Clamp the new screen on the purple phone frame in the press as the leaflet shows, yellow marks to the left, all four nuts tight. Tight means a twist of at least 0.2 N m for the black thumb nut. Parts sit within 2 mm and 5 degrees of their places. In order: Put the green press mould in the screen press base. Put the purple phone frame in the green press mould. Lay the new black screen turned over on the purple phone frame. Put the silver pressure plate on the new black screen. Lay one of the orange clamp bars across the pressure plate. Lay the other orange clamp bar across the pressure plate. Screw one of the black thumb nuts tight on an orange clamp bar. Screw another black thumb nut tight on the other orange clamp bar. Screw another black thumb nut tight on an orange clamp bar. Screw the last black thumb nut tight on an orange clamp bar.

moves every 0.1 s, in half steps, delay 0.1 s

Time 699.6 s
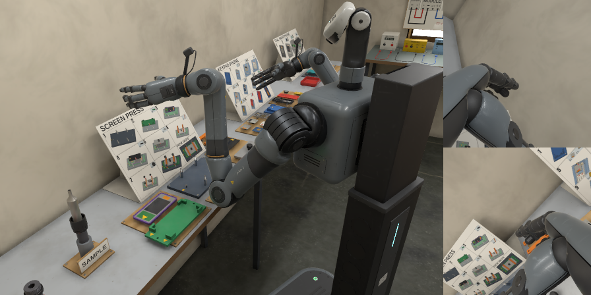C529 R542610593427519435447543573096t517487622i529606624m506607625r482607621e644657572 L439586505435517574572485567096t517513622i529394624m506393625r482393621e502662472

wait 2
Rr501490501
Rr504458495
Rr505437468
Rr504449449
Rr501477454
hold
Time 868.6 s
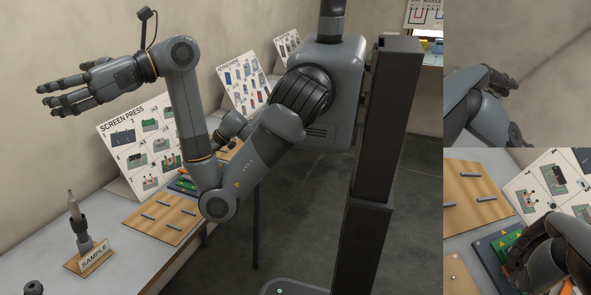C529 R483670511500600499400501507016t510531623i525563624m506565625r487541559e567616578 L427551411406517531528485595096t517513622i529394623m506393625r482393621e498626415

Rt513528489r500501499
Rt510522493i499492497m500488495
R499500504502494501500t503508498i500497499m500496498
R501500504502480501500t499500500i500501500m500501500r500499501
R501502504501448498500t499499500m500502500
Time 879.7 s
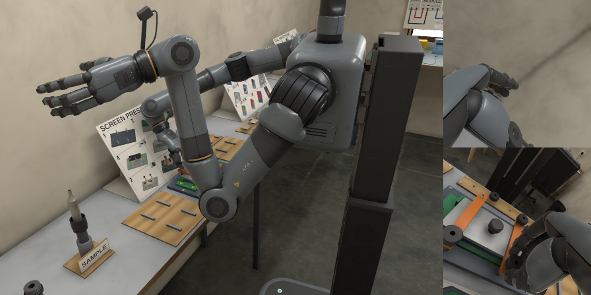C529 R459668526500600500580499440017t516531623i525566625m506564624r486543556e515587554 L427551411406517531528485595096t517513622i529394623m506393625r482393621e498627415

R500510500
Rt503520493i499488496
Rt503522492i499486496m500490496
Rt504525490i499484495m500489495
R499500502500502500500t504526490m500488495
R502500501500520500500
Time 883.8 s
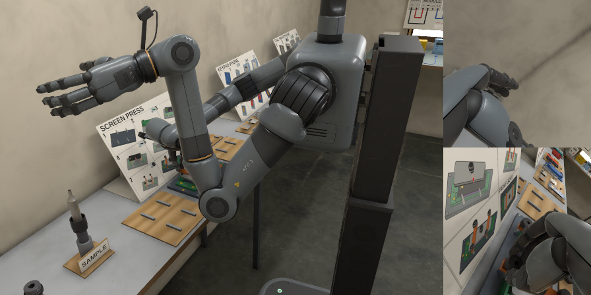C529 R459670525500600500553501585016t516531623i525565624m506563624r486543556e521604548 L427551411406517531528485595096t517513622i529394623m506393625r482393621e498627415

Rt503511497i499494498m500496498
R500498506501498498500t500499500i500501500m500501500
R500500506501484498500t500499500i500501500
R501500504501464498500t500499500i500502500m500502500
R499500502498434499500t501500500i500503500m500502500e509482548
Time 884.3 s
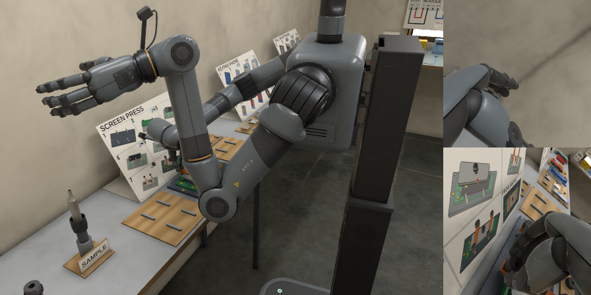C529 R459670526500600500541500591022t515527624i525566624m506565624r486543556e522603551 L427551411406517531528485595096t517513622i529394623m506393625r482393621e498626416

R500500500498404499500t501498499i500504500m500504500 L503500499
R503500499501390498500i500502500e522460577
R504500499501386498500i500499500m500501500
R504500499500384500500e535446582
R504500499500384500500i500499500
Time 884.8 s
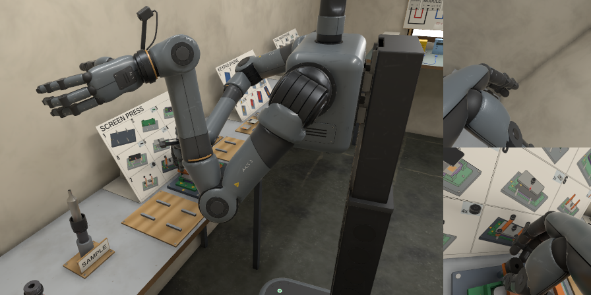C529 R459670525500600500444500583027t516525623i525568624m506568624r486543556e528592571 L427551411406517531528485595096t517513622i529394623m506393625r482393621e498627416

R502500501498384499500e546444571
R502500501498382499500t500499500r500498504
R502498501498382499500m500501500r500499505e539446547
R502500501498384499500r500499505
R499500502498386499500t501500500r500499506e497430509
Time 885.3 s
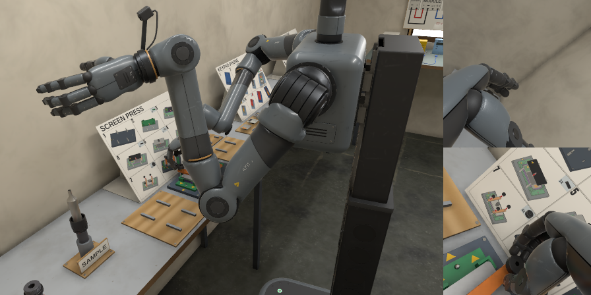C529 R460670525501600500401501487027t516524623i525568624m506568624r487542561e538577585 L427551411406517531528485595096t517513622i529394623m506393625r482393621e498627416

R498500499498384499500i500501500
R496498501497384501500r500499504
R492494504497386501500e415426416
R490492505499386502500e430478421
R495496502501384498500e452538443
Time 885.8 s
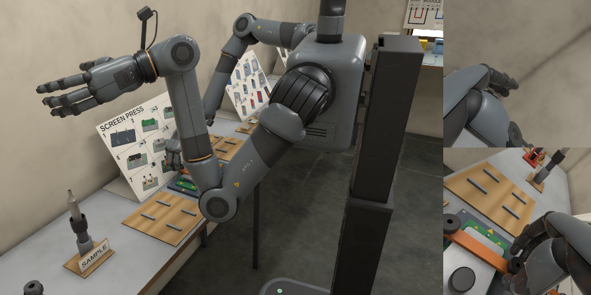C529 R460670525499600500457499410028t517524623i526569624m506569624r487540566e525559575 L427551411406517531528485595096t517513622i529394623m506393625r482393621e498627415

R497498503501384498500e466578452
R498502506501386498500e470592445
R497502503501386498500e469590424
R496500499503386499500
R496496494501420498500e478548421
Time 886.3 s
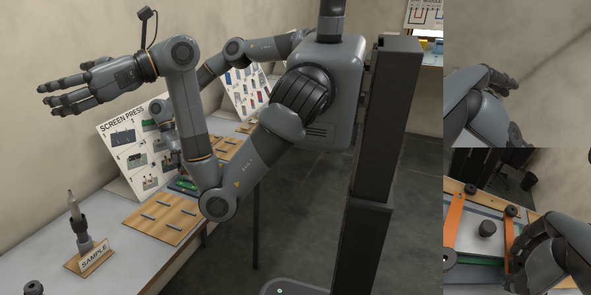C529 R460671527500600499570500428028t517524623i526569624m506569624r487540566e513579553 L427551411406517531528485595096t517513622i529394623m506393625r482393621e498627416

R496498492501468498500
hold
hold
R498498499499502502500
R497498497499506502500t500504500i500496500m500496500
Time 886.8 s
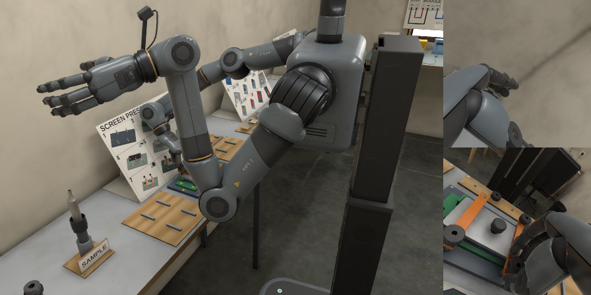C529 R460670526501600500579499439028t517524623i526569624m506569624r487540566e512583549 L427551411406517531528485595096t517513622i529394623m506393625r482393621e498627416

R499498497500522500500
R501500498500544500500i500496500m500496500
R502500501499576502500t500503500i500496500m500496500
R502500501499602502500t500504499i500498499m500498499
R500498500497614501500t502515496i499493498m500494497r500500498
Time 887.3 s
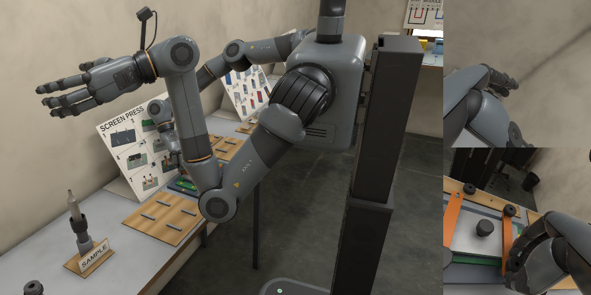C529 R459670525500600500545500410020t517528623i525565625m506564625r487540566e515578559 L427551411406517531528485595096t517513622i529394623m506393625r482393621e498627416

R500498500497616501500t503525491i499488496m500489495r500500497
R500498500497618501500t503526491i499487496m500488495
R499498497499618502500t503526491i499486496m500487495r500500497
R499496497499616502500r500500497
R497496497497616501500t504525490
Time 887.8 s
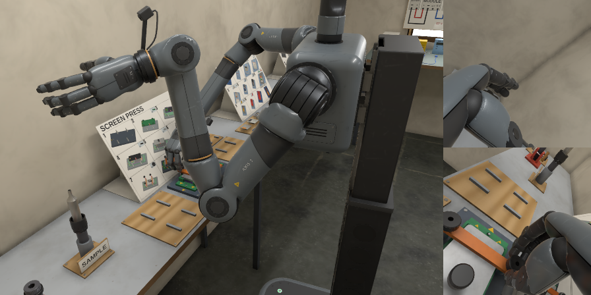C529 R460670525500600500440500420017t516530623i525564624m506563624r487541562e530568580 L427551411406517531528485595096t517513622i529394623m506393625r482393621e498627416

R497498497497616501500t503523492i499488496m500489496r500500497
R494496498499616502500t503520493i499489496m500490496e472472471
R496498501502616501500t503519494i499491497m500492497r500501497e481516483
R497498501503616499500t503518494i499493497m500494497
R497498501503614499500t503517495i500494498r500501498e461532455
